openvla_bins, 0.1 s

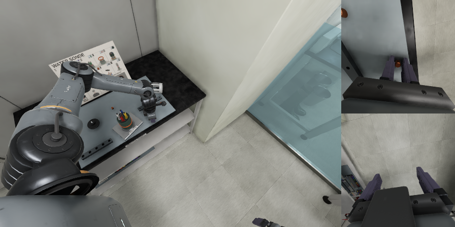R 414 523 605, 0 51 86, 58 70 -41, 94. L -119 37 935, 1 51 86, 23 84 -50, 22. Base. Head 55 59. Camera 1624, 0 -51 -86

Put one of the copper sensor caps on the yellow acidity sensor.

128 128 128 128 128 128 255 128 128 128 128 128 128 0 128 128 128 128 128
